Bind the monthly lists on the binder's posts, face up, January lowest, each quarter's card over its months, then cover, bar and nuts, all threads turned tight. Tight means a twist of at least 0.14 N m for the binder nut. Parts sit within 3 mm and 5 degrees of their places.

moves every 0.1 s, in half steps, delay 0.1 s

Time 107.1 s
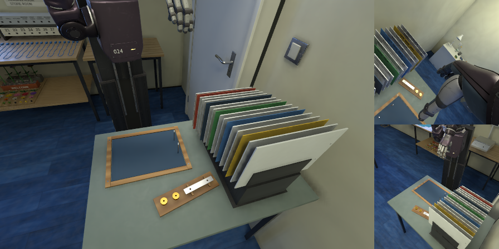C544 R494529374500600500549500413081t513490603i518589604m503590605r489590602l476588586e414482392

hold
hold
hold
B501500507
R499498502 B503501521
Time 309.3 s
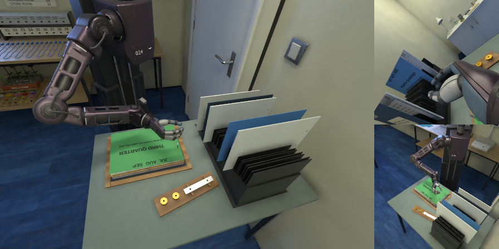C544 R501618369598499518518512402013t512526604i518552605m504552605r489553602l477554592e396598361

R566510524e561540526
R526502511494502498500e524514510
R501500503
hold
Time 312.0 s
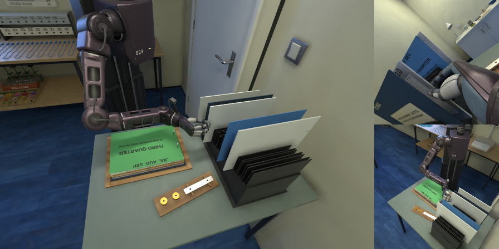C544 R526621377599496516516500401002t512531605i518545606m504546606r489546602l476546592e419613371

R491500500t502513495i499493497m500498498
R456500490t502521491i499489495m500497497r501497499
R418500478t502523490i499488495m500496498r501495498l501499500
R395500470m500496498r501494497
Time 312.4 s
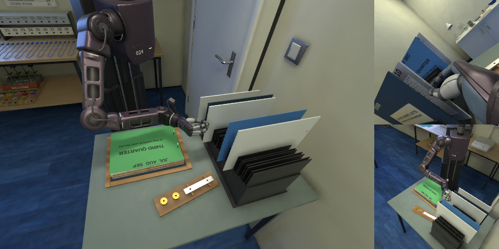C544 R523621377599496516516500401000t513532605i518544606m504545605r489544604l476541592e416612370

R399498471r501494497
R437498484
R479498498
hold
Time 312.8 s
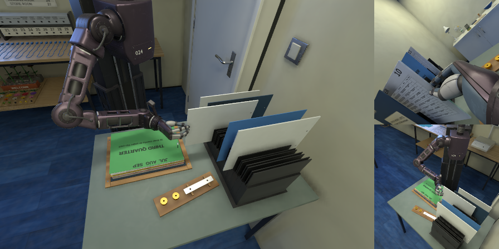C544 R504621371599497516516500401000t513532605i520543606m503544604r489544603l477541592e400604365

R504500502
hold
Rt501511496i498494497m500498499r501497499
R499500502t500499500i500499500m500499500r500500501
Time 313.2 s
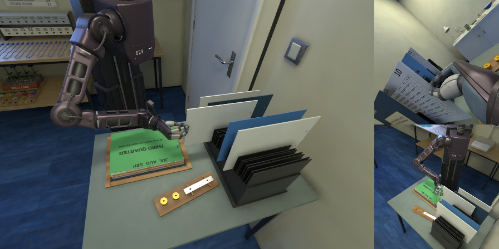C544 R504621371599496516516500401000t513532605i520543606m503544604r489544603l477541592e400604365

R497500501t500498500i500502500m500502500r500502500l500502500
Rt500496500i501504500m500505500r500505500l500505500
R510500502498494495500t500495500i500508499m500508500r500509499l500511500
R531500509493486486500i499510499m500506501l499511500e528506497
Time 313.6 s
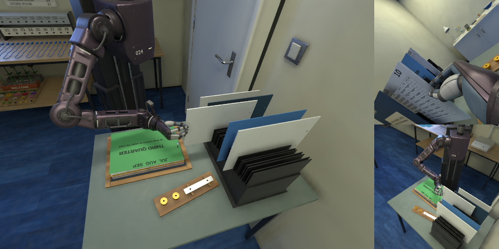C544 R503621371599496516516500401004t513529605i520544606m503546604r489546603l477542592e399604365

R549502513489480480500t500498500i499509499l500507500
R557502514488476477500t500500499i498504499r500501499l500504500
R557504514488474477500i499500500
R555502513488476477500t500501500
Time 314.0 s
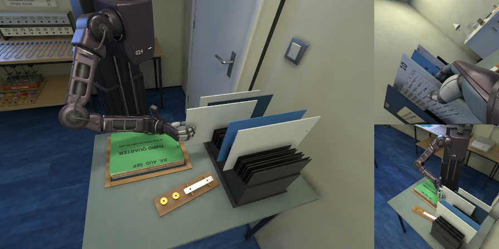C544 R512621373595485529528491404015t513526605i519554605m503552605r489553602l477553592e407606365

R545502513490480483500l500501500
hold
hold
R499498502
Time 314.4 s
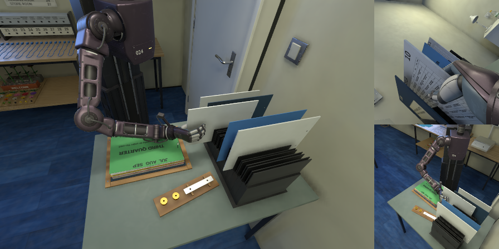C544 R520621376588477542539481410013t513526605i518553605m503552605r489553602l477554592e417608365

hold
hold
hold
R502500501t500506500i499495500m500495500r500496500l500495500
R504500502
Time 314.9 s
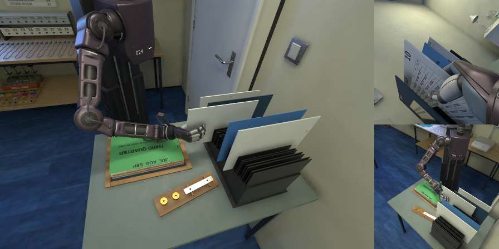C544 R520621376588477542539481410013t513527605i518552605m503552605r489553602l477554592e417608365

R505500504501500498500t500506500i500495500m500494500r500496500l500494500
R505500504t500504500i500494500m500494500r500495500l500494500
R505500504t500500499i500499500m500494500l500494500
R506500502t500506498i500497499m500499499r500494500
